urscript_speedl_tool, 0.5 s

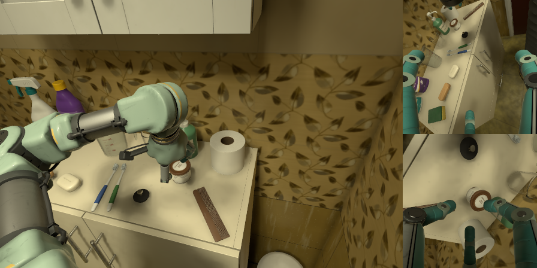R -111 416 441, -11 92 38, 13 -36 92, 49, tips 0 -33 147, 29 16 147, -28 16 146. L -609 309 277, 75 58 32, 33 9 -94, 142, tips 0 82 147, 71 -41 147, -71 -41 147. Camera 1421, -5 60 80, 100 8 0

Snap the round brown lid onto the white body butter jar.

halt
